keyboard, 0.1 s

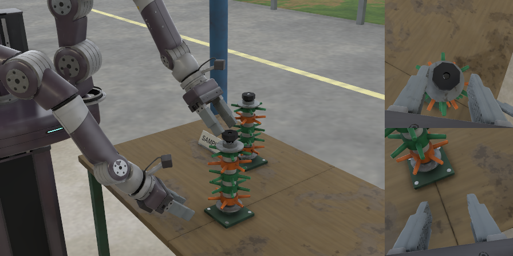R -38 644 965, 69 66 28, 37 0 -93, 50. L 71 467 1067, 55 74 -39, -58 0 -82, 54. Base. Camera 731, -1 40 91, 100 2 0

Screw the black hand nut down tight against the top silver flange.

L> a3 r4 w1 i2 e1 j3
